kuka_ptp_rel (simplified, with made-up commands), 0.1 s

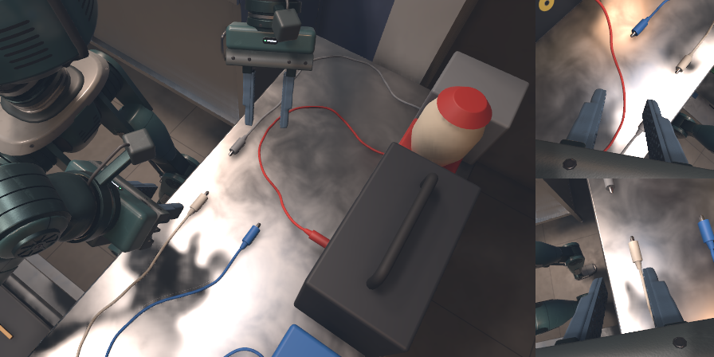R joints 54 46 -30 118 -86 99 -19, 404 -153 1104, 8 52 -85, 99 -16 -1, 38. L joints 102 36 -88 104 -80 63 1, 476 17 1134, 22 -51 -83, -93 -38 -1, 38. Torso joints 437. Camera 616 -280 1566, -19 43 -88, 89 45 3

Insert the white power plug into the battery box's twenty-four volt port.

R: PTP_REL {A1 -0.08, A2 -0.29, A3 -0.18, A4 -1.26, A5 0.05, A6 0.02, A7 -2.07}
L: PTP_REL {A1 -0.61, A2 2.15, A3 1.12, A4 1.25, A5 2.33, A6 1.43, A7 -4.63}
